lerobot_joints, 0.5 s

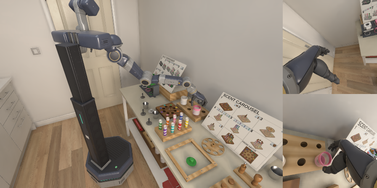R joints 44 49 35 41 -20 -48 -8, 431 -719 135, 0 0 -100, 51 -86 0, 67, tips 15 6 124, 24 87 125, 7 88 126, -10 40 66, -21 39 59. L joints -95 -66 142 122 76 -111 16, 352 367 465, 0 0 -100, -100 0 0, 96, tips 15 12 123, 21 -106 124, 4 -106 125, -13 -107 122, -28 -104 102. Torso joints 741. Base. Camera -565 -930 803, 68 53 -51, 60 -80 -4
{"right_j1.pos": 44.0, "right_j2.pos": 49.0, "right_j3.pos": 34.6, "right_j4.pos": 40.8, "right_j5.pos": -20.2, "right_j6.pos": -48.2, "right_j7.pos": -8.4, "right_grip.pos": 69, "right_thumb_x.pos": 14.5, "right_thumb_y.pos": 6.0, "right_thumb_z.pos": 124.4, "right_index_x.pos": 23.9, "right_index_y.pos": 87.2, "right_index_z.pos": 125.4, "right_middle_x.pos": 6.6, "right_middle_y.pos": 87.8, "right_middle_z.pos": 125.7, "right_ring_x.pos": -9.8, "right_ring_y.pos": 40.0, "right_ring_z.pos": 65.8, "right_little_x.pos": -21.4, "right_little_y.pos": 38.8, "right_little_z.pos": 59.3, "left_j1.pos": -95.4, "left_j2.pos": -66.4, "left_j3.pos": 141.8, "left_j4.pos": 121.5, "left_j5.pos": 76.5, "left_j6.pos": -110.7, "left_j7.pos": 16.1, "left_grip.pos": 100, "left_thumb_x.pos": 15.0, "left_thumb_y.pos": 12.0, "left_thumb_z.pos": 123.1, "left_index_x.pos": 21.1, "left_index_y.pos": -105.7, "left_index_z.pos": 124.2, "left_middle_x.pos": 4.0, "left_middle_y.pos": -106.2, "left_middle_z.pos": 125.3, "left_ring_x.pos": -12.6, "left_ring_y.pos": -106.9, "left_ring_z.pos": 121.5, "left_little_x.pos": -28.2, "left_little_y.pos": -104.4, "left_little_z.pos": 102.2, "t1.pos": 741.2, "forward.pos": 0.0, "left.pos": 0.0, "turn_left.pos": 0.0}

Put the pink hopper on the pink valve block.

{"right_j1.pos": 45.6, "right_j2.pos": 49.0, "right_j3.pos": 34.3, "right_j4.pos": 35.1, "right_j5.pos": -20.8, "right_j6.pos": -43.0, "right_j7.pos": -7.5, "right_grip.pos": 69, "right_thumb_x.pos": 14.5, "right_thumb_y.pos": 6.0, "right_thumb_z.pos": 124.3, "right_index_x.pos": 23.9, "right_index_y.pos": 87.0, "right_index_z.pos": 125.4, "right_middle_x.pos": 6.6, "right_middle_y.pos": 88.2, "right_middle_z.pos": 125.7, "right_ring_x.pos": -9.8, "right_ring_y.pos": 40.1, "right_ring_z.pos": 65.7, "right_little_x.pos": -21.0, "right_little_y.pos": 38.8, "right_little_z.pos": 58.7, "left_j1.pos": -95.3, "left_j2.pos": -66.4, "left_j3.pos": 141.8, "left_j4.pos": 121.5, "left_j5.pos": 76.5, "left_j6.pos": -110.7, "left_j7.pos": 16.1, "left_grip.pos": 100, "left_thumb_x.pos": 15.0, "left_thumb_y.pos": 12.0, "left_thumb_z.pos": 123.1, "left_index_x.pos": 21.1, "left_index_y.pos": -105.7, "left_index_z.pos": 124.2, "left_middle_x.pos": 4.0, "left_middle_y.pos": -106.2, "left_middle_z.pos": 125.3, "left_ring_x.pos": -12.6, "left_ring_y.pos": -106.9, "left_ring_z.pos": 121.5, "left_little_x.pos": -28.2, "left_little_y.pos": -104.4, "left_little_z.pos": 102.2, "t1.pos": 741.2, "forward.pos": 0.0, "left.pos": -0.1, "turn_left.pos": 0.0}
